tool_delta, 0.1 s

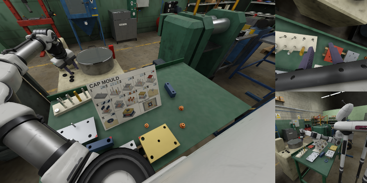R -418 370 540, -3 96 27, 51 -22 83, 40. Base. Head -26 47. Camera 606, 0 73 68, 100 0 0

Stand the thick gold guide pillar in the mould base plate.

R481425521522486496500
